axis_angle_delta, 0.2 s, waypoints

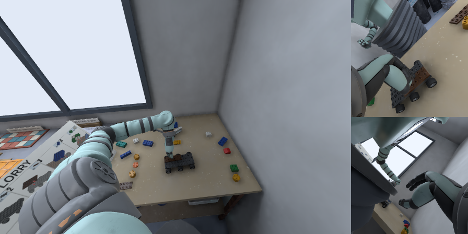R 198 -102 157, 29 82 -50, 17 47 87, 35, tips 13 16 104, 18 63 106, 4 64 105. L 342 337 64, 0 0 -100, 65 76 0, 0, tips 18 -37 67, 14 -41 105, 5 -37 63. Base. Head 40 35. Camera 103 57 623, 58 53 -63, 64 -77 -5

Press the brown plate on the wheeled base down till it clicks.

right position: 0.0 0.0 0.0; gripper: 3.5; thumb: 0.0 0.0 0.0; index: 0.0 0.0 0.0
left position: 0.6 -0.5 -0.1; rotation: -0.73 0.68 0.04 0.1; thumb: 0.0 0.0 0.0; index: 0.0 0.0 0.0; middle: 0.0 0.0 0.0
base: 0.0 0.0 0.0
